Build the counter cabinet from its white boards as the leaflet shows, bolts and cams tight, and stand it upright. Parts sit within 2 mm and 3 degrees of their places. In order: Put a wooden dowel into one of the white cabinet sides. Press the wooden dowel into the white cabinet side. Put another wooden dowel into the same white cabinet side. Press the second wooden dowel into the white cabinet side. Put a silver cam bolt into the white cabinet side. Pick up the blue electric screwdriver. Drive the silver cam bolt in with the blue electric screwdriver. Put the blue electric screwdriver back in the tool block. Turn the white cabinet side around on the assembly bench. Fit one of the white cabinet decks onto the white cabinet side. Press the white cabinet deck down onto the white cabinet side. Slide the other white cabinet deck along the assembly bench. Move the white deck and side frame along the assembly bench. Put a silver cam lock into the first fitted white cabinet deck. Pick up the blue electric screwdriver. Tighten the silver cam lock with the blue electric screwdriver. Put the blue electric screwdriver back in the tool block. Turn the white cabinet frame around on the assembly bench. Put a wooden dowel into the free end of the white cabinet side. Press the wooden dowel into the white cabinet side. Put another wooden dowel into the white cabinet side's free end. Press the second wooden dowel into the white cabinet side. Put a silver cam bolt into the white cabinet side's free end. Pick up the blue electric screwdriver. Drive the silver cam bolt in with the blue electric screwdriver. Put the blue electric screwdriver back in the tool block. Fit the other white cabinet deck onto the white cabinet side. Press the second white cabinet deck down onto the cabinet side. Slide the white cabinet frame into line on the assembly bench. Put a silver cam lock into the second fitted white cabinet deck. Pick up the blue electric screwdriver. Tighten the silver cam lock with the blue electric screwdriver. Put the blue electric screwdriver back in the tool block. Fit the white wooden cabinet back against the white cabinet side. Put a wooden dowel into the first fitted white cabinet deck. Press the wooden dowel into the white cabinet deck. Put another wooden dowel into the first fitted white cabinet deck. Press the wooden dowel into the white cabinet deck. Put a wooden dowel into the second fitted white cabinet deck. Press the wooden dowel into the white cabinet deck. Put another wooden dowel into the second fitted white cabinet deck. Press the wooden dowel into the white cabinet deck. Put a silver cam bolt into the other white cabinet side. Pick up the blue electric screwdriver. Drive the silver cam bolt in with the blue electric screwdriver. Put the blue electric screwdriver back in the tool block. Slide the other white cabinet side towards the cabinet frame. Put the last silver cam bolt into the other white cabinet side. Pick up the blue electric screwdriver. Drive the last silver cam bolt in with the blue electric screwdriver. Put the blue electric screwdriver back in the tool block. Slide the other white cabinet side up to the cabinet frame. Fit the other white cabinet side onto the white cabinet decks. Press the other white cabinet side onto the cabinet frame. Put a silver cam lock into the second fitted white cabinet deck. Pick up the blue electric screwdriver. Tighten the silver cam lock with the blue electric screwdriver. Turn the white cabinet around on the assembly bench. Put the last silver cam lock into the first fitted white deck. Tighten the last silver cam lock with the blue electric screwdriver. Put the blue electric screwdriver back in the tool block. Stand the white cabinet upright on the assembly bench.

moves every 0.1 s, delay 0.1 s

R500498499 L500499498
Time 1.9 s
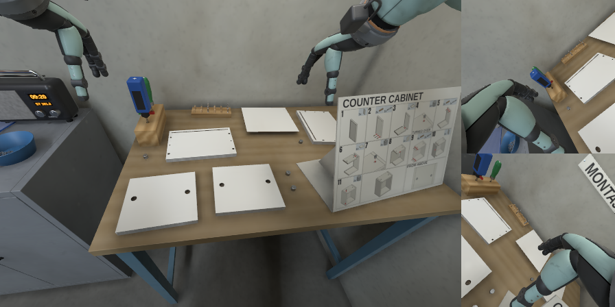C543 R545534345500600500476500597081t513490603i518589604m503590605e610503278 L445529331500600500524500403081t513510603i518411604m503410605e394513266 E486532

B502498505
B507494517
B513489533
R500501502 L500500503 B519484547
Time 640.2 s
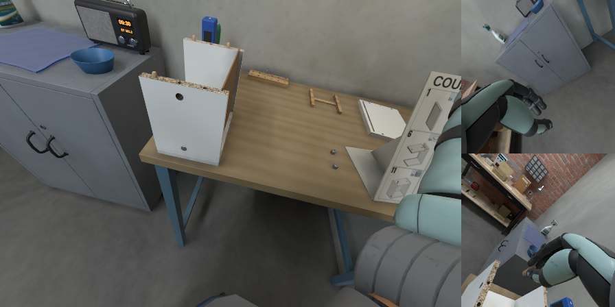C548 R494499331477597509413475543001t513532604i520546605m506546605e586502311 L327574208500600498517498402016t512475605i520446605m505446605e395505173 E470535

hold
Rt501503499i499499500
hold
hold
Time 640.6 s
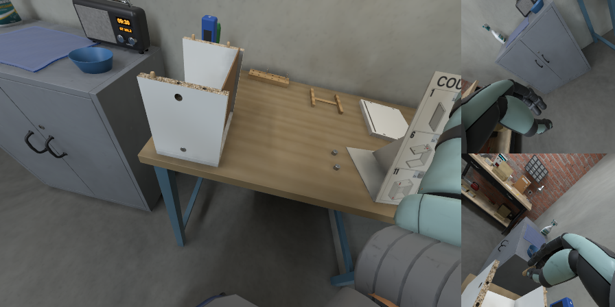C548 R494498330477597510413475543002t513532604i520546605m506546605e587502311 L327574208500600499517499402016t512475605i520446605m505446605e396505174 E470535

hold
R503516499
R504532495501500501500
R505538495
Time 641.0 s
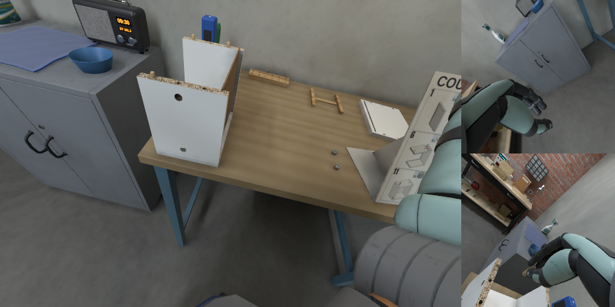C548 R494506330476597511414474543002t513532603i520546605m506546605e590505311 L327574208500600498517498402016t512475605i520446605m505446605e396505173 E470535

R505540496501500501500
R504542497
R503539498
R502523498500500500500
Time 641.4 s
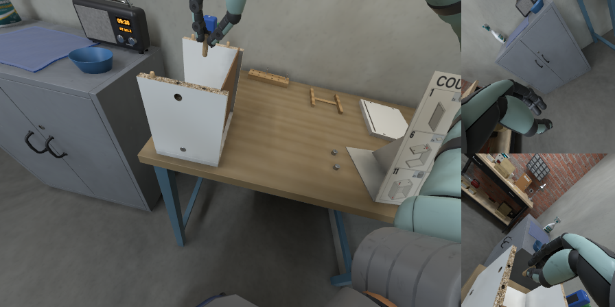C548 R495524329475596512414473543002t513532603i520546605m506546605e596511310 L327574208500600499517499402016t512475605i520446605m505446605e395505173 E470535

hold
R501499499
hold
R501499500
R501502500497500497500
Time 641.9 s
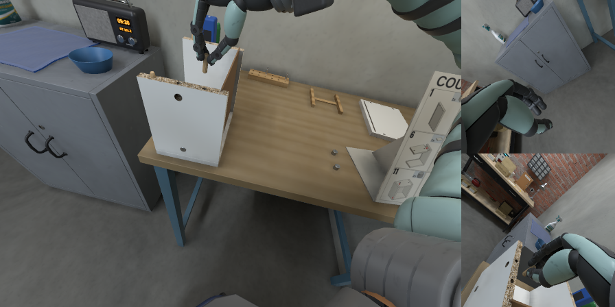C548 R495526329475596512414473543002t513532603i520546605m506546605e597512310 L327574208500600499517499402016t512475605i520446605m505446605e395505173 E470535

R500506499494500495500
R500507499494500495500
R501507500496500497500
R501507499498500499500
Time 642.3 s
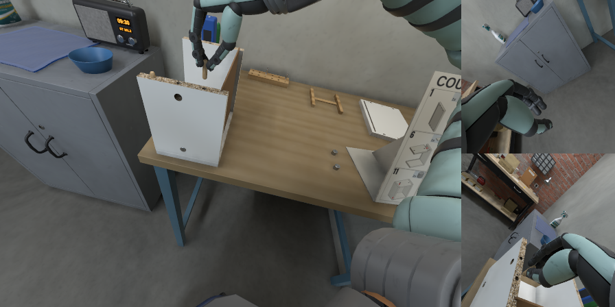C548 R495529328481598505412481545002t513532603i520546605m506546605e595512311 L327574208500600498517498402016t512475605i520446605m505446605e396505173 E470535

R501506499499500500500
hold
hold
R502499499
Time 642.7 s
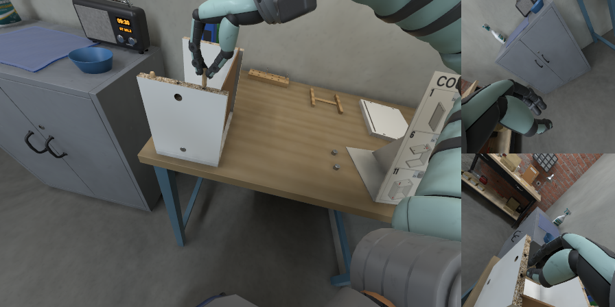C548 R495531328482598503412482545002t513532603i520546605m506546605e595512312 L327574208500600499517499402016t512475605i520446605m505446605e396505173 E470535

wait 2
R502500499
R502501499
R501501500
R501501500
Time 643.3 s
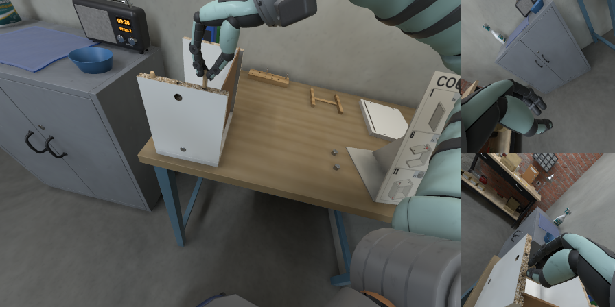C548 R495532328482598503412482545002t513532603i520546605m506546605e595512312 L327574208500600499517499402016t512475605i520446605m505446605e395505173 E470535

R501501499
R502501499
R502501499
hold
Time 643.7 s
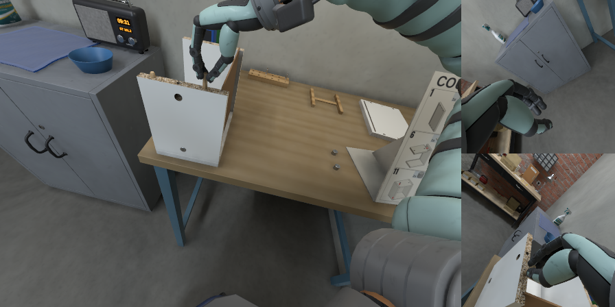C548 R495533328482598503412482545001t513533603i520547605m506546605e596513311 L327574208500600499517499402016t512475605i520446605m505446605e396505173 E470535

Rt500502500i500497499
R502500500
hold
Rm500498499
R501499499
Rt500501500i500499500m500499500
Rt500499500i500501500m500501500
Rt500499500i500502500m500502500
Rt500498500i500503500m500503500
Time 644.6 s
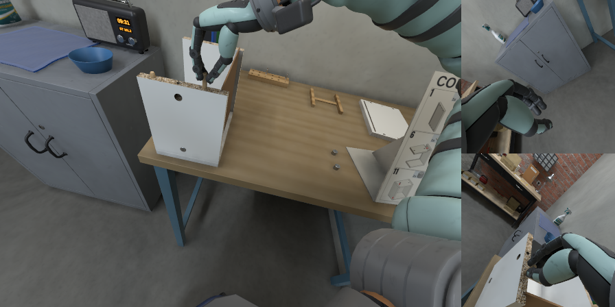C548 R495533328482598503412482545002t513532604i520547605m506547605e595513312 L327574208500600498517499402016t512475605i520446605m505446605e395505173 E470535

Rt500497500i500503500m500503500
Rt500495500i500505500m500506500
Rt500495500
Ri500504500
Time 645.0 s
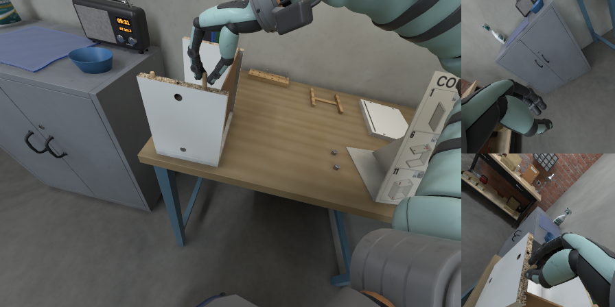C548 R495533328482598503412482545010t513529604i520551605m506551605e595513312 L327574208500600499517499402016t512475605i520446605m505446605e395505173 E470535

hold
R502498500t500498500
R502493500
R501488499
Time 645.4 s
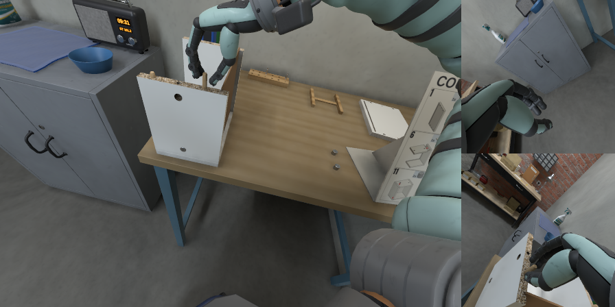C548 R495533328482598503412482545016t513526604i520554605m506554605e595512311 L327574208500600498517499402016t512475605i520446605m505446605e395505173 E470535

R499487500500500497500e491491502
R496490502499500494500
R491495504498500489500
R488499505497500486500
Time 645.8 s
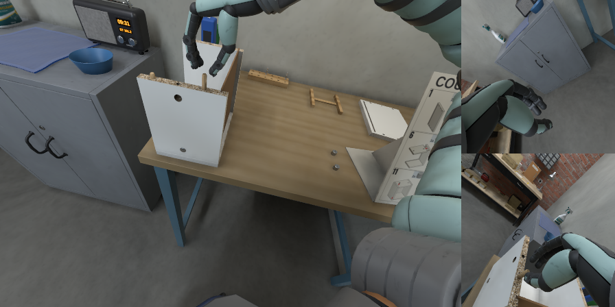C548 R494529329488599502411489545016t513525604i520554605m506554605e588508314 L327574208500600499517499402016t512475605i520446605m505446605e395506173 E470535

R491499503499500490500
hold
hold
hold
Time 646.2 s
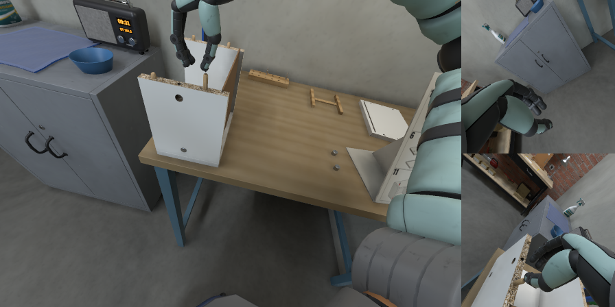C548 R491529330500600500411500545016t513525604i520554605m506554605e583506315 L327574208500600498517498402016t512475605i520446605m505446605e396505173 E470535

R502499500
hold
R500500501
hold
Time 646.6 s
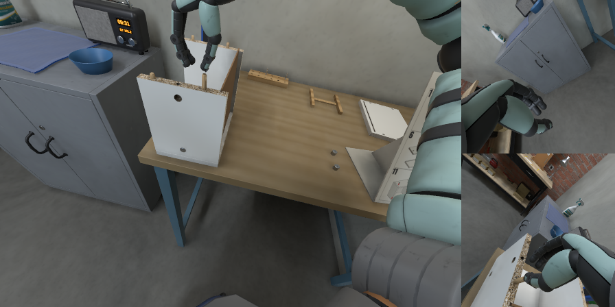C548 R491529330500600500411500545016t513525604i520554605m506554605e583506316 L327574208500600498517499402016t512475605i520446605m505446605e395506173 E470535

R502499500
hold
hold
R502500499
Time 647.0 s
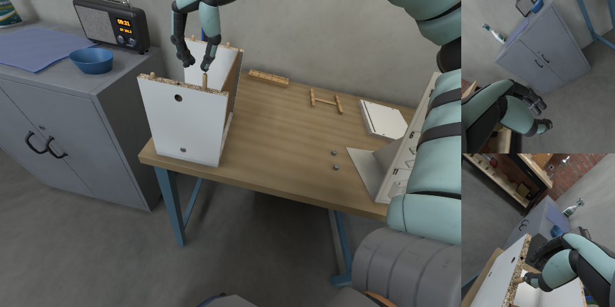C548 R491529331500600500411500545016t513525604i520554605m506554605e583506316 L327574208500600499517499402016t512475605i520446605m505446605e395505173 E470535

R502501498
R502502499
R502503499
R502505499
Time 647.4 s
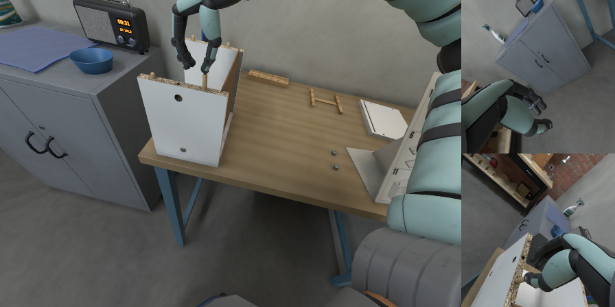C548 R491531330500600500411500545016t513525604i520554605m506554605e583506316 L327574208500600499517499402016t512475605i520446605m505446605e395505173 E470535

R501506500t500500501
R501507500
R501508501t501499501
R501510501
